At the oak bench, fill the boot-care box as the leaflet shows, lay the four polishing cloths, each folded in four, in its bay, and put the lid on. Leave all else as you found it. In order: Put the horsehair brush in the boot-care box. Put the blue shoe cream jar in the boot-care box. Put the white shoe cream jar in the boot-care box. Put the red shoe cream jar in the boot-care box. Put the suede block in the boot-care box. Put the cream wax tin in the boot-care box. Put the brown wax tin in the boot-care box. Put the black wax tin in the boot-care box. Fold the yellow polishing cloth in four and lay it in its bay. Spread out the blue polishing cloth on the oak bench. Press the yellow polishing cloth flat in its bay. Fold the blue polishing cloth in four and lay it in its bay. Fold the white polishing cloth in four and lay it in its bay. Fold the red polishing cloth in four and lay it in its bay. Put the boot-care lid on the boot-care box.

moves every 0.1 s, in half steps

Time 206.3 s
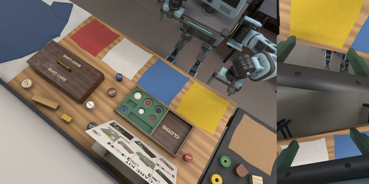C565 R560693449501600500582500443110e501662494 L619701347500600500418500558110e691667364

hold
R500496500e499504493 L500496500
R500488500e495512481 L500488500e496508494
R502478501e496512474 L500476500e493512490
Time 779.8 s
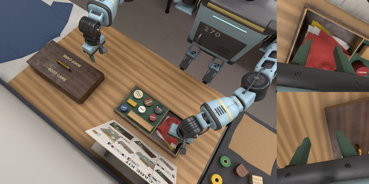C565 R458695387500600501443500418055e497642453 L558725285490599494410493542049e629653326

L500514500495494496500
L500522500494492493500
L502524496493490490500
L501524498493490490500
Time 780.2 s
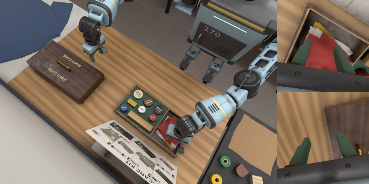C565 R458695387500600501443500418055e497642453 L558729285495599490407499537049e625657330

L500520500494492493500
L500512500497494497500e474524534
Le488512519
L500498500
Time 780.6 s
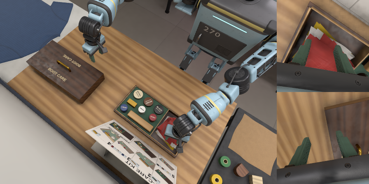C565 R458695387500600501443500418055e497642453 L558731285499599488406503533049e619662337

hold
hold
hold
L500502500e494506508
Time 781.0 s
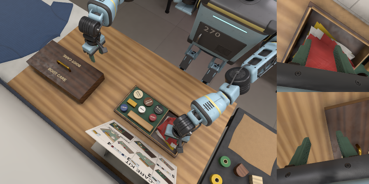C565 R458695387500600501443500418055e497642453 L558731285499599488406503533049e620662337

L500504500e493510512
L501506503e498506505
L501508503e502500496
L502506501498500499500
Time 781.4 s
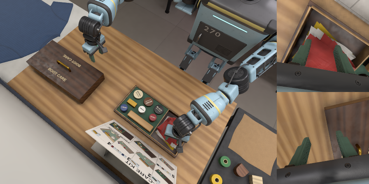C565 R458695387500600501443500418055e497642453 L558733285499599487406503533049e619663338

L502506501
L500502500
Le495506507
hold
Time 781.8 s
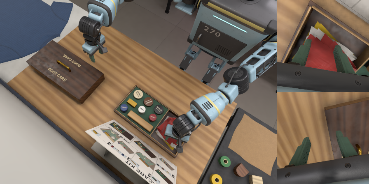C565 R458695387500600501443500418055e497642453 L558733285499599487406503533049e619663338

hold
hold
Le503496493
L502500501e511488479
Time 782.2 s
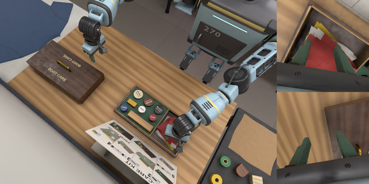C565 R458695387500600501443500418055e497642453 L558734286499599487406503533049e619663338

L504498500e518480469 B501499500
L507498499e521478468 B502497500
L509502500e521480472 B503496500
L510500502e522480470 B504495500
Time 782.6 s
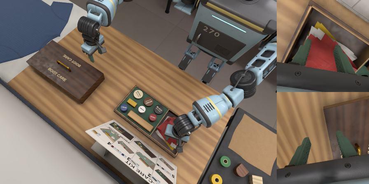C565 R457695387500600501443500418055e496642453 L559733285499599487406503533049e623659331

L513500501 B505495500
L517500501 B505494500
L519500502 B506493500
L521498503 B507492500
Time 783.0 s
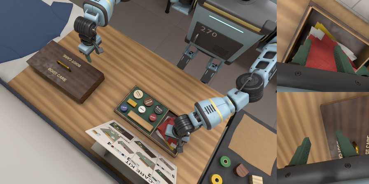C565 R452695386500600501443500418055e492642453 L559733285499599487406503533049e625654325

L523500503 B507491500
L523500501 B507490500
L525502502 B508490499
L527500503 B509489499
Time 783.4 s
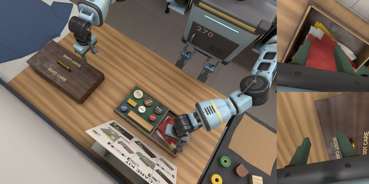C565 R447695386500600501443500418055e487642453 L558733286499599487406503533049e625650320

L529500504 B510489500
L530500502 B510489500
L531500503e526478485 B510488500
L531500503e525478487 B510487500
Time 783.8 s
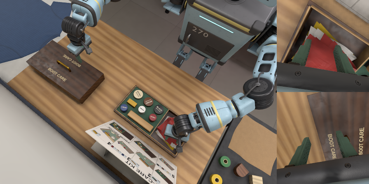C565 R441695386500600501443500418055e480642452 L558734285499599487406503533049e625646315

L531498503 B510487500
L533502505 B510487500
L533500504 B511487500
L534498502 B511487500
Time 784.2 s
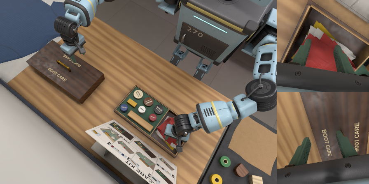C565 R433695385500600501443500418055e473642452 L558733286499599487406503533049e624642311

L531500503 B510488499
L531500503 B510488499
L533500504 B510488500
L531502503 B510488500
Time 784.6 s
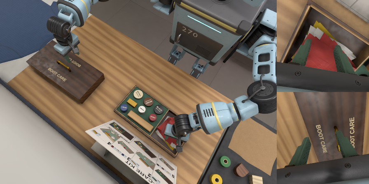C565 R426695385500600501443500418055e466642451 L558733286499599487406503533049e623639308

L529500504 B510488500
L527498503e519484495 B509489500
L527500503 B509490500
L527500503 B508490500
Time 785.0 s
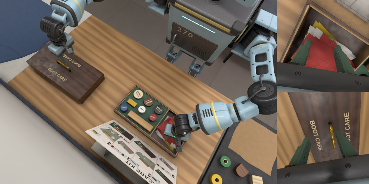C565 R420695384500600501443500418055e459642451 L558733286499599487406503533049e622636306

L523500501 B508490500
L521502503 B507491500
L519500502 B506493500
L519500502 B505494500
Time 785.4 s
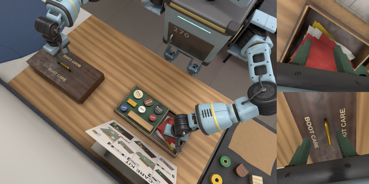C565 R415695384500600501443500418055e454642450 L558733286499599487406503533049e621635305

L517500501 B505494500
L513500501 B504495500
L508498501 B504496500
L508500501 B503497499
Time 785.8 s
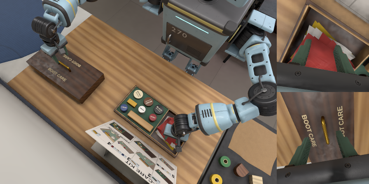C565 R412695384500600501443500418055e451642450 L557733286499599487406503533049e621634304

L507500499 B502498500
hold
L502500501
hold
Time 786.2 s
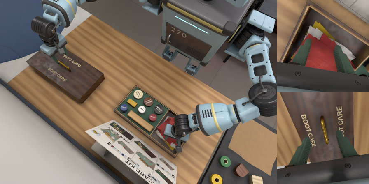C565 R411695383500600501443500418055e451642450 L558733286499599487406503533049e621634304

hold
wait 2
L500502500501498498500e505510498
L501504498503498497500e503518497
L500506496503498497500e499518497
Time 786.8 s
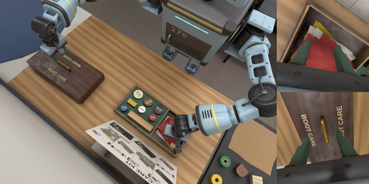C565 R411695384500600501443500418055e451642450 L558734286500599488405504532049e621636304

L499506497503498497500e501518498
L501508498503498497500e503520497
L499504497503496497497e501518498
L501506498504496495497e501522498
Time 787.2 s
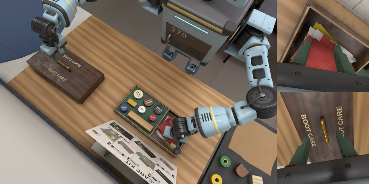C565 R411695383500600501443500418055e451642450 L558735285503600491405505530046e621640303

L499504497503498497500
L501508498503498499500
L501508498e503514499
L500508500
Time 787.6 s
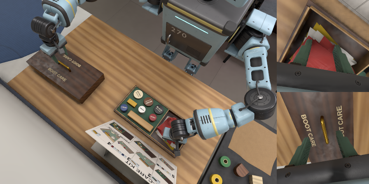C565 R411695384500600501443500418055e451642450 L558737285504600493405506529046e621644303

L500506500
L500506500
L500506500
L500508500
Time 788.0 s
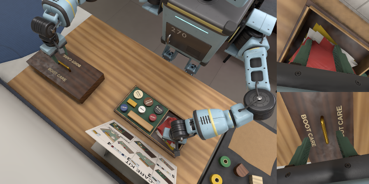C565 R411695384500600501443500418055e451642450 L558738284504600493405506529046e621645303

L500508500
L500508500
L500500500
hold
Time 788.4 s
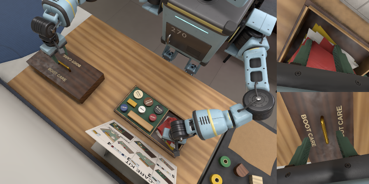C565 R411695384500600501443500418055e451642450 L558739285504600493405506529046e621646303

hold
hold
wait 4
L501500498501498498497
L503500499501496498500
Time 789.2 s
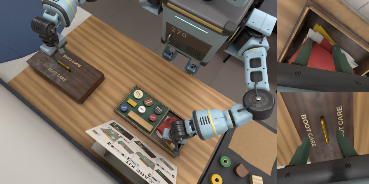C565 R411695383500600501443500418055e451642450 L558739284505600493404506529044e621646303

L503502499500496500497
L503500499500494500500
L503500499500494500497
L502500496500496500500
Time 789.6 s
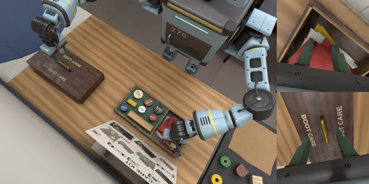C565 R411695383500600501443500418055e451642450 L558739284505600494403506524038e621646303

L502500496500496500500
L503500499500496500500
L503500499500496500497
L501500498500494500508
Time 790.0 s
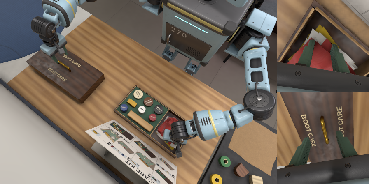C565 R411695383500600501443500418055e451642450 L559739284505600494403506522035e622646303

L501500498
L500500500501496498500
L503500499
hold
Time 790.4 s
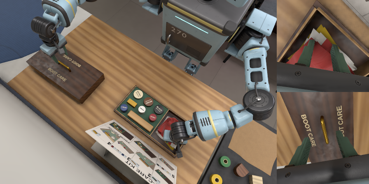C565 R411695384500600501443500418055e451642450 L559738284506600494402507519036e621646303

hold
hold
L500500500500498500497
L500500500500496500500
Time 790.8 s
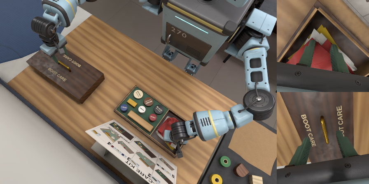C565 R411695384500600501443500418055e451642450 L559738283506600495402507518033e621646303

L501500498500494500500
L501500498500494500497
L501500498500494500500
L501500498500492500500
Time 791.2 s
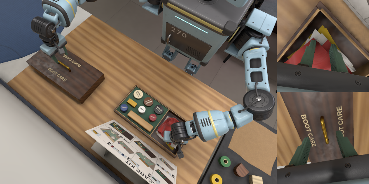C565 R411695383500600501443500418055e451642450 L559738283506600495401507513030e621646303

L501502498500492500500
L503502499500494500497
L503500499500494500496
L501500498500492500500
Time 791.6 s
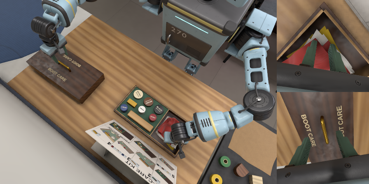C565 R411695383500600501443500418055e451642450 L560739283507600495401507508026e622646303

L501500498500492500500
L502500501500494500500
L503500499500494500500
L501500498501492498497
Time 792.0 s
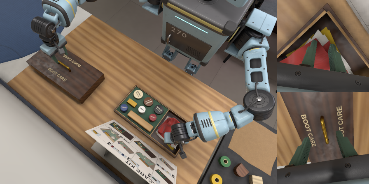C565 R411695384500600501443500418055e451642450 L560739282507600496400507502023e622646303

L501500498501492498496
L500500500500494500500
L503500499500496500500
L503500499500496500500
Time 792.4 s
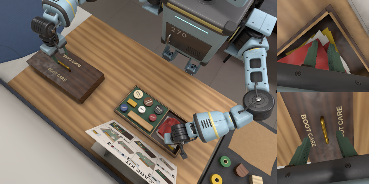C565 R411695383500600501443500418055e451642450 L560738282508600496400508498022e621647303

hold
hold
L500490500500500500503
L500480500
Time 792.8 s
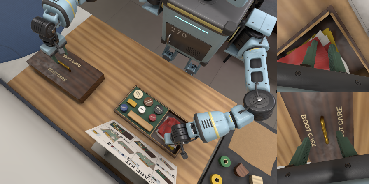C565 R411695383500600501443500418055e451642450 L560737282508600496400507497025e622646303

L500468500e500474500
L504464502e506472501
L507462503502504501500
L514464504503510503500
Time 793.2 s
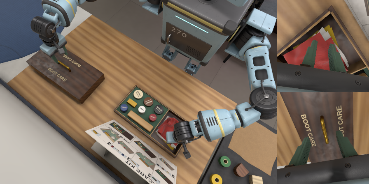C565 R411695384500600501443500418055e451641450 L562729283507600497400507499025e624641303

L518466504504516506503
L519466506505518509504
L521468507507518510500
L521470507505518509500
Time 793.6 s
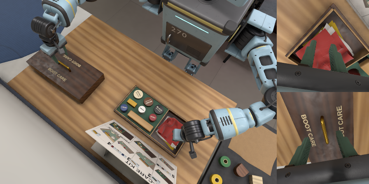C565 R411695383500600501443500418055e451642450 L565723284501600500401501511029e634638302

L521470507506518507500
L522468505506518507503
L524470506505518509500
L523472508505518509500
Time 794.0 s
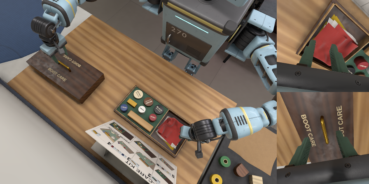C565 R411695383500600501443500418055e451642450 L570716285495600504403494525032e644636302

L517476505504514506500
L512482503503510503500e518490504
L505490502
hold
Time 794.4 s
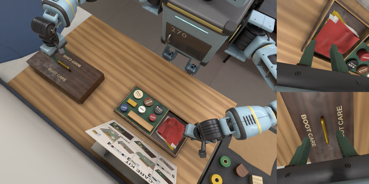C565 R411695384500600501443500418055e451642450 L573712286492599506406490532032e649634303

L500500500500500500500
hold
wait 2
R497506501 L505498498500508500505
R496512505500500500496 L511496496498518499512
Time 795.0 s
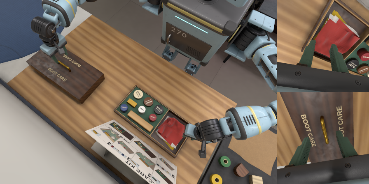C565 R411695384500600501443500418055e451642450 L573712286492599506406490533032e649634303

R493518506 L514494493497528501500
R493522506 L517492492497532501507
R493524506 L518492493498534499500
R490522507500500500495 L518490493496534498506
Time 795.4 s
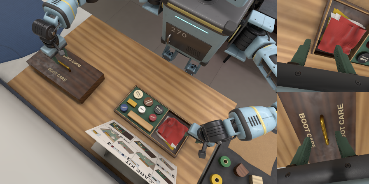C565 R410700385500600501443500418051e451644450 L577710284493600506417491555051e652635304

R490522507 L518492493496534500500e512494503
R490522507 L518492493497534501507
R490522507 L518492493498536499500
R493522506498502499496 L517490492498536499507
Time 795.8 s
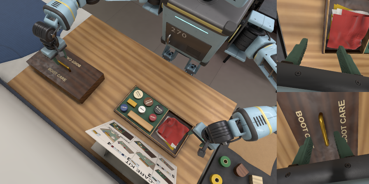C565 R408704386500600501443500418046e450646450 L581708283494600505432492573064e655634304

R494524504 L517492492496534500500
R493522506500500500500 L518494493496534500506
R494520504 L517494492498534499500
R496522505 L517494492498534499505
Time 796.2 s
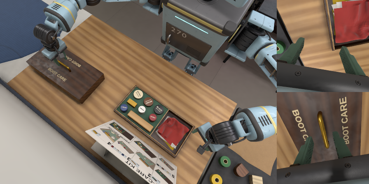C565 R406709387500600500442500418042e450648450 L584707281496600504454495589077e658635305

R497520503 L514494493498534499500e509494504
R497516501500500500497 L514494493498534499504e507494503
R497516501 L514494493498534499500e505496502
R499518502 L516498494498534499505
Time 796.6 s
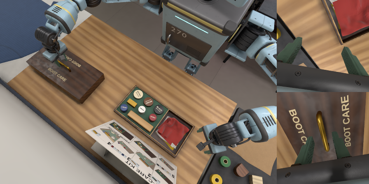C565 R405714388500600500442500418039e451650450 L588705279497600503482496598086e660634306

R498512499 L511496494498534499500
R499516502 L513498495498534499504
R499516502 L514496493498534499500
R499514502 L514496493498534499504
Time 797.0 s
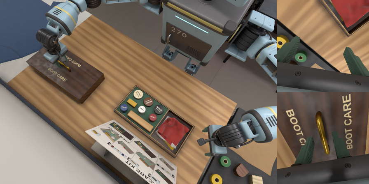C565 R405717388500600500442500419039e451651449 L591704278498600502509498600095e662635306

R500514500 L511498494498534499500
R500514500500500500497 L511498494498534499505
R500514500 L511498494501534498500
R500516500 L511496494501534498504e505496502
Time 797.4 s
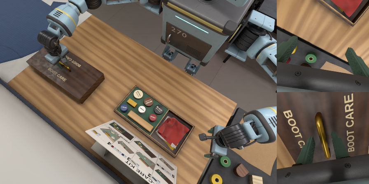C565 R405720388500600500442500419036e451652449 L594704276500600502535498594104e663635306

R500516500 L512496492498534499500e507494503
R500514500 L511496494498534499500e509496504
R500510500 L511496496498528499500
R500508500 L508498497498520499500
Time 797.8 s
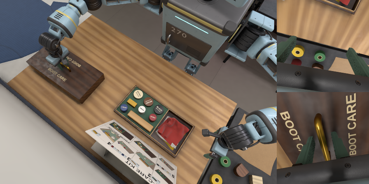C565 R405723388500600500442500419036e451654449 L596703275500600501555499584108e665635307

L503500497500510500500
L501500498
hold
hold
R501500498500500500482
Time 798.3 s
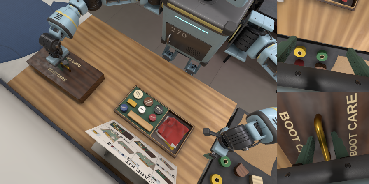C565 R405724388500600500442500419036e451654448 L597703274501600501560499580108e665635307

R499500497
R499500497
hold
hold
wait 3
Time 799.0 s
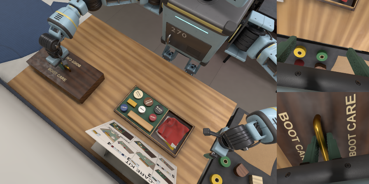C565 R405724388500600500442500419018e451654448 L597703274501600501560499580108e665635307

R500500500500500500482
hold
hold
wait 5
R500488500
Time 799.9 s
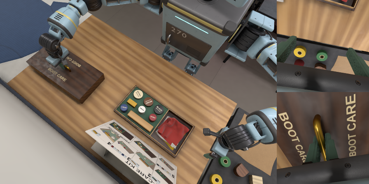C565 R405724388500600500442500419011e451654448 L597703274501600501560499580108e665635307

R500474500
R501458498
R503450497
R512450497
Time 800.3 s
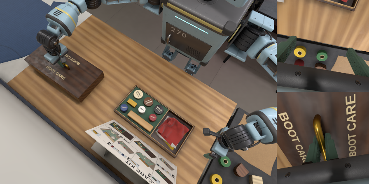C565 R405716387500600500442500418011e451651449 L597703274501600501560499580108e665635307

R522454494
R531464494
R539468491498502499500
R542474490
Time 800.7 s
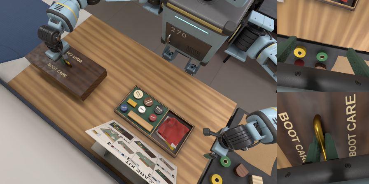C565 R412708386500600500441500419011e450648453 L597703274501600501560499580108e665635307

R542476488
R544478489e500484509
R543478491500500500500
R543478491
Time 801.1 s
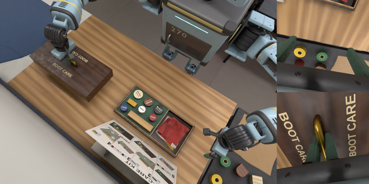C565 R421704383500600500441500419011e450645455 L597703274501600500560499580108e665634307

R543482492
R534482491500500500500
R525486493
R514492497
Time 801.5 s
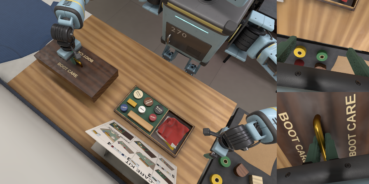C565 R429701382500600500441500419011e450644456 L597703274501600501560499580108e665635307

hold
hold
hold
R519496491
